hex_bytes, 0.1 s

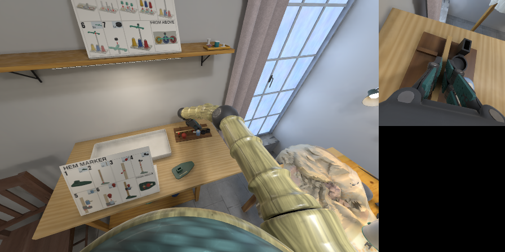R 80 778 825, 57 81 14, 24 0 -97, 11. Camera 818, 0 67 74, 100 0 0

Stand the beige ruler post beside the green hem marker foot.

8387FF7B4800800800FF2
